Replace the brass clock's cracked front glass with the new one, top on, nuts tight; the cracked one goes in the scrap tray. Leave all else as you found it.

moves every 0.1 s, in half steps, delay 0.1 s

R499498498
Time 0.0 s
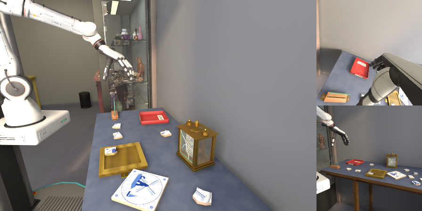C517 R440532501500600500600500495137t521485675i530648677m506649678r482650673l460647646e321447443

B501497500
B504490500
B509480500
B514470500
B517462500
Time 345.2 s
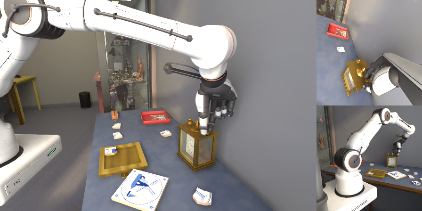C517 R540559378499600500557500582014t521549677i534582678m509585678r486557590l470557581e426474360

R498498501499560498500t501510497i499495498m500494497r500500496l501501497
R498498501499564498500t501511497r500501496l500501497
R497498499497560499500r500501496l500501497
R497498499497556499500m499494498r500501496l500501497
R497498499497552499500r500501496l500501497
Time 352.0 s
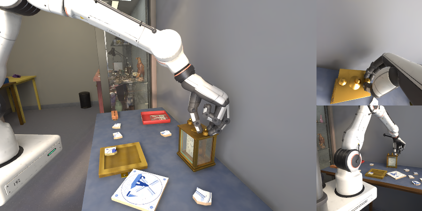C517 R540559378500600502598500478014t522548676i534581678m509584678r486559580l469559573e409460372

R498498501497540499500r499502499
R498498501497530499500
R497496499498516501500
R497496499498506501500
Rt500505499i499496499
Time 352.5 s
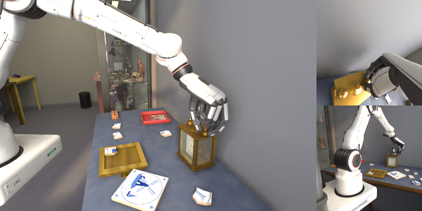C517 R540559378500600501588500453014t522548676i534580678m509584678r485561579l469560572e411462375

R497498499498500501500t500504499i499497499m500495498
hold
Rm500496498
Rt500502500i500499500m500499500
R497496499500496500500t500499500i500501500m500501500
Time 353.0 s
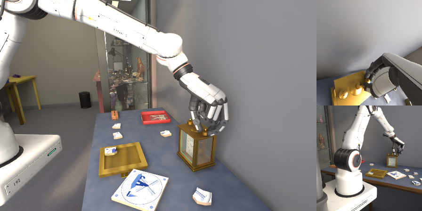C517 R540559378500600500588500452014t521547676i534581678m509584678r485561579l469560572e411462375

R497496499500486500500i500501500m500501500
R497496499500474500500t500498500i500502500m500502500
R497496499502462499500t500497500i500502500m500502500
R497496499502454499500t500496500i500504500m500504500
R497496497502452499500t500498500
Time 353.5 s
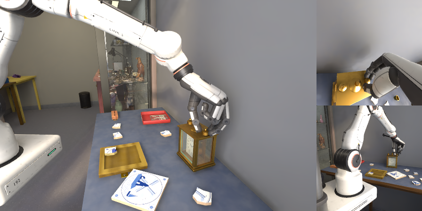C517 R540559378500600500597500474020t521544676i534584678m509587679r485561579l469560572e410461373

R497498497502456499500t500501500i500505500m500503500r500499502l500499502
R497498497502458499500t500501500i500504500r501500505l500497507
R499498496502458499500r501498505l500498505
R499498498504458499500m500500499r501497509l501498507
R497498499504458501500r500497507l501499505
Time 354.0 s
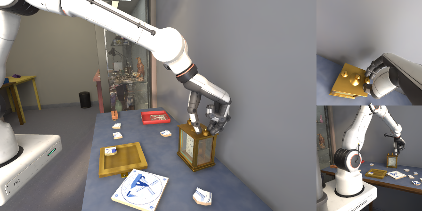C517 R540559378500600499598500520025t521544676i534590678m509590678r486559586l469557579e410461368

R497496499503456501500r499501505l502498504
R499496498502450499500r499500503l501499503
R497498499504444499500r500500503
R497498499504440501500r500499502l500500502
R499498498503438501500
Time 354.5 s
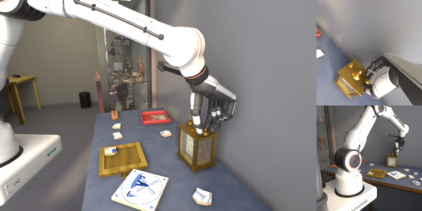C517 R539559378501600499581500559025t521544676i534590678m509590678r486558593l470555584e416465364

R497500499503442501500r500500501
R497500499503450501500
R497500499503462503500
R497502499501472504500
R497502499501486502500
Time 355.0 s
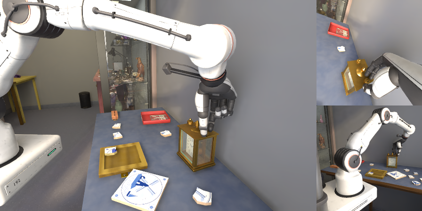C517 R540559378500600500546500589025t521544676i534590678m509590678r486558594l469555585e427476360

hold
R496498499
hold
Rt500502500i500496500m500497500
Rt500504500i500495500m500496500
Ri500494500m500496500
R497498499500502500500t500499500i500494500m500495500
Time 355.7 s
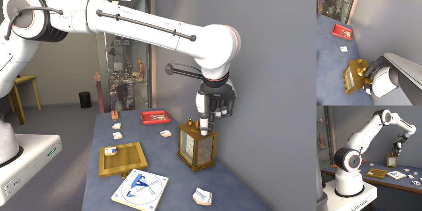C517 R540559378500600500542500591021t522545676i534586678m509588678r486558594l469555585e429478359

Ri500494500m500496500
Ri500494500m500495500
R497498499500504500500t500502500i499499499m500499500
R497498499500516500500t500506499i499498499m499499499r500500498l501500498
R497498499500528500500t501510498i499497498m499497498r500500496l501501496
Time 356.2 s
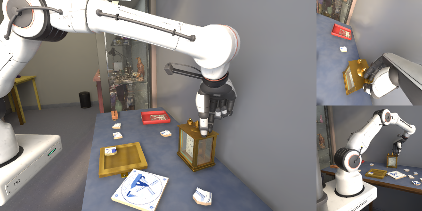C517 R540559378499600500546500589016t521545676i534581678m509584678r486558594l469555585e428477360

R497498499499542498500i499495498r500500496
R497498499499554498500t501509498i499494498m500495498r500500496l501501496
R497498499499560498500r500500496l501501496
R497498499499562498500r500500496
R497496499497560499500r500501496l500501497
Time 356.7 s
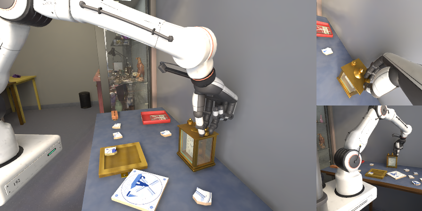C517 R540559378499600501577500564014t521547676i534580678m509583678r486558588l470557579e419468362

R497498499497554499500r500501496l500501497
R497498499497550499500
R496498499497544499500r499501496l500501497
R497498499497542499500
R498498501497542499500
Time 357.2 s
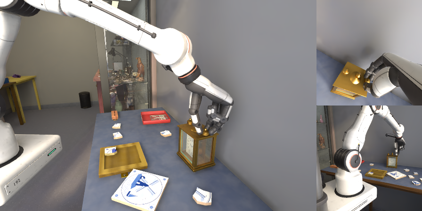C517 R539559378500600501599500515014t521547676i534580678m509584678r486559582l469559574e410461368

R498498501498540501500r500502498l500501498
R497498499498540501500
R497498499496542501500
R496498499496546501500
R498498501496546499500
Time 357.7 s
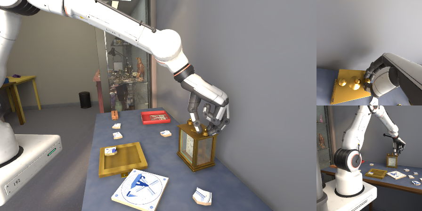C517 R540559378500600501598501479013t521547676i534580678m509584678r486561579l469560572e409460372

R497498499497538499500
R497498499498530501500
R497498499498516501500
hold
hold
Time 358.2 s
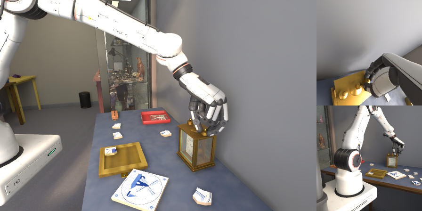C517 R540559378501600500587500450013t521547676i534580678m509584678r486561579l469560572e411462375

R497498499t501506499i499496499m500496499
R497496499500496500500t500502500i500499500m500499500
R497496499500486500500t500499500i500501500m500501500
R497496499500474500500t500499500i500501500
R497496499500462500500t500498499i500502499m500502499
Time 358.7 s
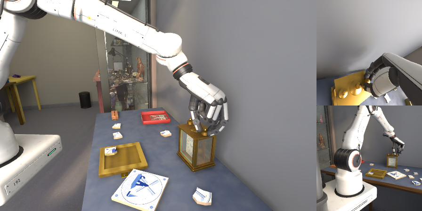C517 R540559378500600500590500457016t521546677i534581678m509585678r486561579l469560572e410461374

R496496499502454499500t500497500i500502500m500503500
R497498497502452499500t500496500i500504500m500505500
R497498497502454499500t500498500
R499496498502458499500i500504500m500502500r500499502l500499502
R499496498502458499500i500504500r500499505l501498505
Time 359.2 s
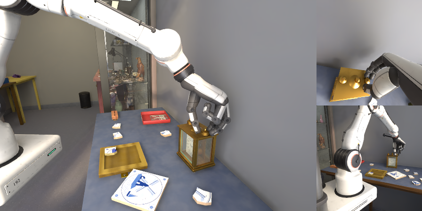C517 R539559378500600499600500493024t521543676i534585678m509590678r486561579l469560572e409460371

R497498499502458499500i499504500r500498505l502496506
R497498497504458501500r500498509l500499506
R497498497504456501500r500499506l500499503
R499496498504450499500r500500505l500500502
R499498498502446499500r500500503l501500502
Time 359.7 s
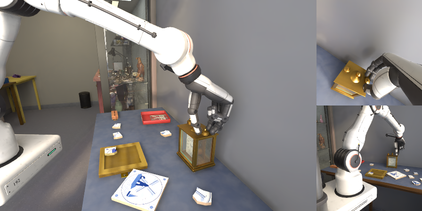C517 R539559378500600499594501533026t521543676i533590678m509590678r486558589l469557579e412462366

R499498498503442501500r500500503l501500502
R497498499503438501500l500500502
R497498499504440501500r500499502l500500502
R497500499503448501500l500500502
R497500499503460501500
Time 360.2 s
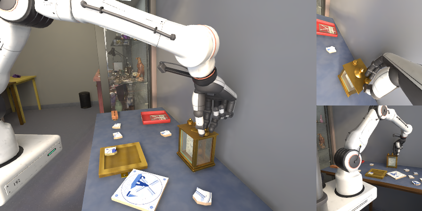C517 R539559377501600499563500577026t521543676i533590678m509590678r486558593l469556582e422470361

R497500499503470501500l501499501
Rl501499501
R497500499501496502500
hold
hold
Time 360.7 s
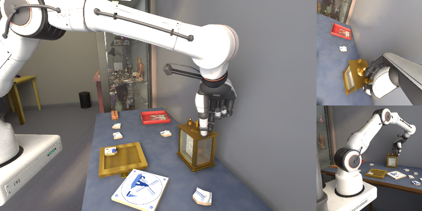C517 R539559377500600500544500590026t521543676i533590678m509590678r486557594l470555584e429477359

Rt500501501i500497500m500497500
R497498499500502500500t500504501i500495500m500495500
Ri500495500m500495500
R498498501500502500500t500506500i500495500m500495500
R498498501t500506500i500495500m500495500
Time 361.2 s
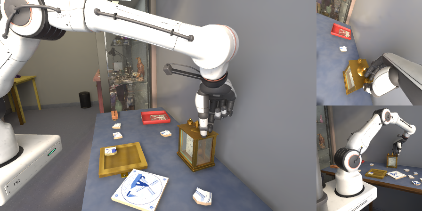C517 R539559377500600500545500589018t521546677i533585678m509585678r486557594l470555584e428477359

R498498501500504500500t500501500i500495500m500498500
R497498499500514500500t500504499i500499500
R497500499500526500500t501508498i500498499m500497499r500500499
R497498499500540500500t502512497i499497499m500495498r500500496l500501497
R496498501499552498500t502513496i499495498m500493497l501500496
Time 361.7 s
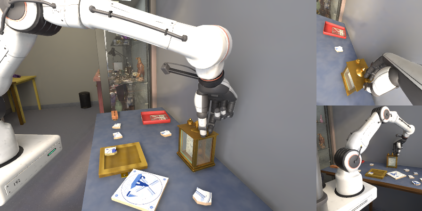C517 R539559377499600500558500582015t521547677i534582678m509584679r486557593l470555584e426474360

R496498501499560498500r500500496l501501496
R496498501499564498500r500500496l501501496
R498498501497560499500r500500496
R496498501497554499500r500501496l500501497
R496498501497548499500r499501496l500501497
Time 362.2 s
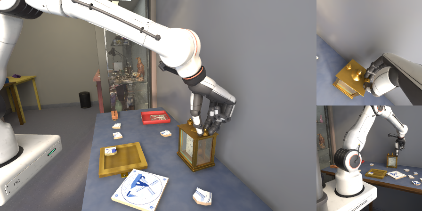C517 R539559377499600501592500539014t521548677i534582678m509584678r486557587l470557578e414464364

R496498501497544499500
R498498501497542499500m499493497r499501496l500501497
R498498501497540499500
R498498501498542501500l500501497
R498498501498542501500r500502498
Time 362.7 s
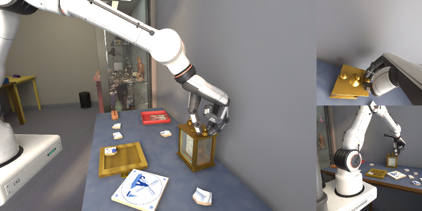C517 R539559378500600502600500494014t521549677i534582678m509584678r486558581l469559573e409460370

R498498501496542501500
R498498501496544501500
R498498501496546499500i499494498r500502499
R498498501497542499500
R498498501498532501500
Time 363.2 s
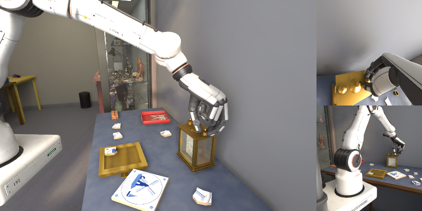C517 R539559378500600501591500458013t521549677i534582678m509584678r486560580l469559572e410461374

R498496501498518501500
hold
hold
R497496499498498501500t501509498i499496499m500494498
R497496499500496500500t500503499i500498499m500498499
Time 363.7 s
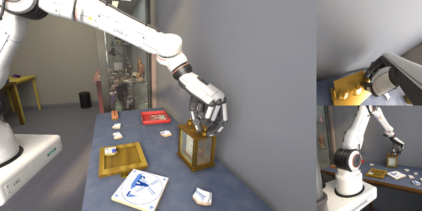C517 R539559378500600500586500448013t521549677i534582678m509584678r486561579l469559572e411462376

R497496499500486500500t500499500i500501500m500501500
R497496499500472500500t500499500i500501500m500501500
R497496499500460500500t500498500i500502500m500502500
R497496499502452499500t500498500i500502500m500502500
R497498497502452499500t500495500i500506500m500505500r500499501l500499501
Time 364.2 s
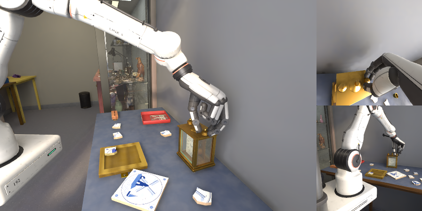C517 R539559378500600499597500475019t521546677i534585678m509587679r486561579l469559572e409460373

R497498497502454499500t500497500m500505499r500498506l501498505
R497496497502458499500i499504500m500503499r500498505l500498504
R497496497502458499500r500498509l501498508
R499498498504458499500m500499500r500500506l500499505
R499498498504460501500r499500505l501500505
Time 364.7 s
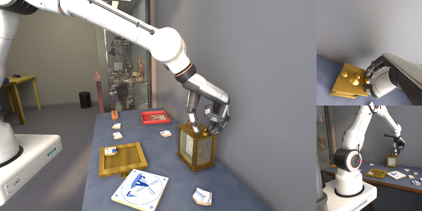C517 R539559378500600499599500512027t521543677i533590678m509591678r486558587l469556579e409460369

R497498499503456501500r500500503l500500502
R497498499502452499500r500500503l501500502
R497498499504448499500r500499502l500500502
R499498498504442501500r500499502l501500502
R499498498503438501500l501499502
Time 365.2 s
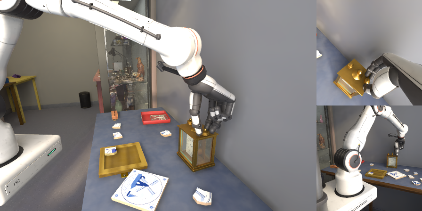C517 R539558377501600499580500559026t521543677i533590678m509590678r486558593l469556584e416465363

R497500499503440501500
R497500497503446501500
R497500497503458501500
R496502499503470503500
R496502499501484504500
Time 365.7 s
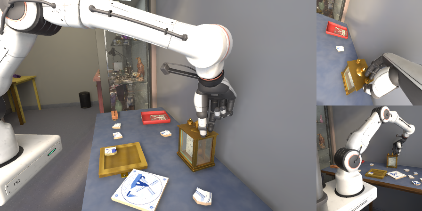C517 R539559377501600500546500589026t521543677i533590678m509590678r486557594l470555585e427476359

R497500499501494502500
hold
hold
Rt501503500i500498500m500498500
R497498499500502500500t501506500i500495500m500495500
Ri500495500m500495500
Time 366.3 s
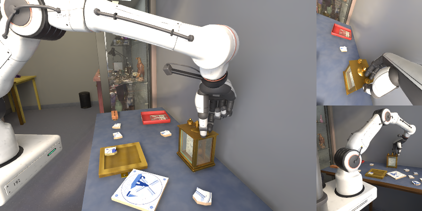C517 R539559377500600500544500590022t521545677i533588678m509588678r486557594l470555585e428477359

R498498501500502500500t500505500i500495500m500495500
R498498501500502500500t500500499i500495500m500498500
R498498501500504500500i500495500m500500499
R497498499500514500500t500500499i500494499
R497498499500526500500t500505499i500499499m500498499l500500499
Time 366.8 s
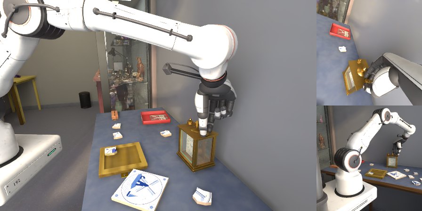C517 R539559377500600500548500588017t521546677i534582679m509585678r486557594l470555585e428476359

R497498499499540498500t501510498i499499499m500495499r500500497l500501497
R497498499499552498500t501513497i499497498m500494498r500500496l501500496
R498496501499560498500r500500496l501501496
R498498501497564499500t501510498i499495499m500494498r500500496l501501496
R498498501497560499500r500500496l501501496
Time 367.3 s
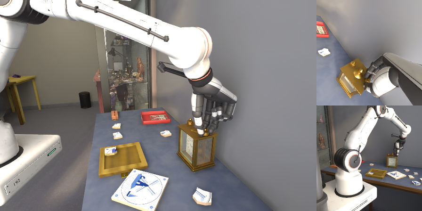C517 R539559377499600501582500558014t521549676i534582678m509585678r486557589l470556580e418467362

R498498501497552499500r500501496
R497498499497548499500r500501496l500501497
R497498499497544499500i499495498r499501496l500500497
R497500499497542499500r499501496l500501497
R497500499497542499500
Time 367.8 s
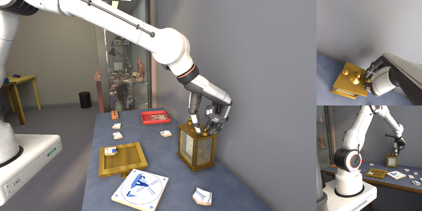C517 R539559378499600501599500514014t521549677i534582678m509585678r486558583l470557575e410461367

R497498499497542499500m499493497r500502498l500501498
R499498498498542501500
R499500498498540501500r500502498l500501498
R497500499498544501500
R497498499498548501500
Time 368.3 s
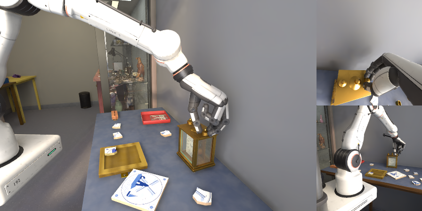C517 R539559378500600501597500475013t522549677i534582678m508585678r486560580l469559572e409460372

R499498498497542499500
R499498498497530499500
R499498498498516501500
hold
hold
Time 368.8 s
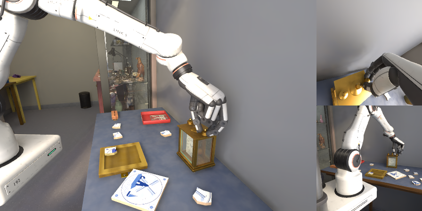C517 R539559378500600501586500448013t522548677i534581678m508584678r486560580l469559572e411462376

Rt501508498i499497499m500495498r499501500
R497496499500496500500t500503499i500499499m500498499r500501500
R497496497500486500500t500499500i500501500m500501500r500499500
R497496497500474500500t500499500i500501500m500501500r500499500
R497496497500460500500t500498500i500502500m500502500
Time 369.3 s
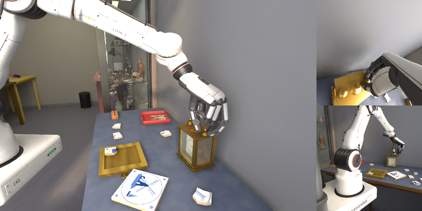C517 R539559378500600500589500455016t522547677i534583678m508585678r486560580l469559572e411462375

R497496499502450499500t499498500i500502500m500503500
R497496499502450499500t499495500i500506500m500505500r500500501l500499501
R497498499502454499500t500497500m500503500r500499506l501498505
R497496499504458499500r500499505l501496506
R499496498504458499500r500498510l501498507
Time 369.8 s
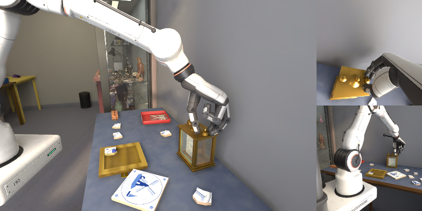C517 R539559378499600499600501500026t521543677i534590678m508590678r486559584l469557576e409460370

R499496498502458499500
R497498499502458499500r500499506l501500503
R497498499504456499500r500500503l501500502
R499496498504452499500r500500503l500500502
R499496498504448499500l500500503
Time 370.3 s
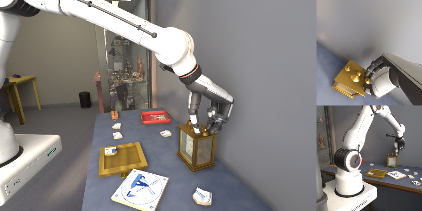C517 R539559377500600499593501536026t522543677i534590678m508590678r486557592l470556581e411462366

R499496498504442499500
R497498499504438501500l501500502
R498498501503442501500
R499500498503446501500
R497500499503458501500
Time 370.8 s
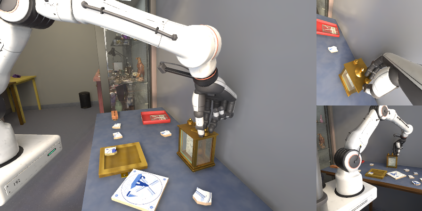C517 R539559377500600499557501582026t522543677i534590678m508590678r486557594l470556584e424472360

R497500499503470501500
R498498501503482501500
hold
hold
hold
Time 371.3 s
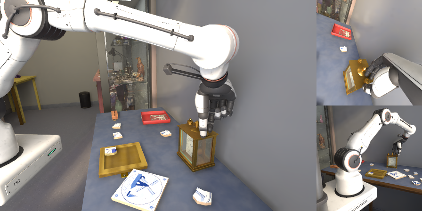C517 R539559377500600500544500590026t522543677i534590678m508590678r486557594l470556584e428477359

R498498501500502500500t500507500i500495500m501495500
hold
R498498501500502500500i500495500m500495500
Rt500501499i500494500m500495500
Ri500495500m500499500
R497498499499504498500i500494500
